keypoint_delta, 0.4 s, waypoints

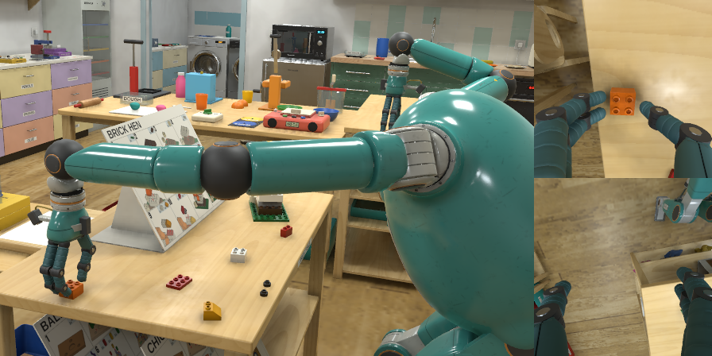R 388 307 1705, 0 100 0, -39 -1 -92, 126, tips 0 -75 146, 12 74 147, -12 74 147. L -339 502 989, 0 100 1, 34 -1 94, 41, tips 0 29 145, 12 -29 147, -12 -29 146. Base. Camera 1251, 1 28 96, 100 -5 0

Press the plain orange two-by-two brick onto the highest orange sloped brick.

R500500500 L500504499498500494502500506t500498500i500503500m500503500 B500500500
